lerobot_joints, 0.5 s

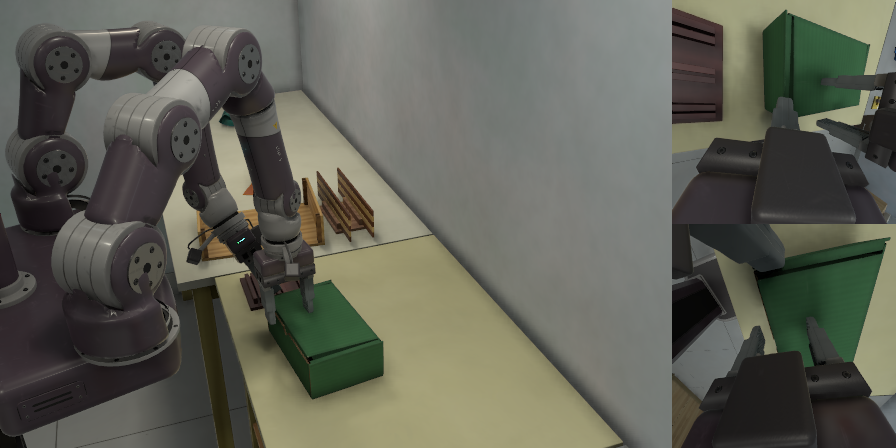R joints -32 42 17 106 -2 14 -50, 372 3 93, 1 0 -100, 99 -11 1, 61. L joints 5 17 68 92 109 36 -123, 381 91 88, 28 -54 -79, -26 -84 48, 0. Torso joints 778. Base. Camera -67 -955 821, 44 77 -47, 86 -51 -4
{"right_j1.pos": -31.8, "right_j2.pos": 42.4, "right_j3.pos": 17.2, "right_j4.pos": 105.6, "right_j5.pos": -1.9, "right_j6.pos": 14.3, "right_j7.pos": -50.1, "right_grip.pos": 65, "left_j1.pos": 4.8, "left_j2.pos": 17.1, "left_j3.pos": 67.5, "left_j4.pos": 92.0, "left_j5.pos": 108.8, "left_j6.pos": 36.4, "left_j7.pos": -123.0, "left_grip.pos": 0, "t1.pos": 777.7, "forward.pos": 0.0, "left.pos": 0.0, "turn_left.pos": 0.0}

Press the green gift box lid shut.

{"right_j1.pos": -31.5, "right_j2.pos": 44.0, "right_j3.pos": 17.3, "right_j4.pos": 104.4, "right_j5.pos": 0.2, "right_j6.pos": 15.1, "right_j7.pos": -52.1, "right_grip.pos": 65, "left_j1.pos": 4.3, "left_j2.pos": 17.6, "left_j3.pos": 68.2, "left_j4.pos": 91.0, "left_j5.pos": 110.1, "left_j6.pos": 35.8, "left_j7.pos": -123.8, "left_grip.pos": 0, "t1.pos": 776.9, "forward.pos": 0.1, "left.pos": 0.0, "turn_left.pos": 0.0}
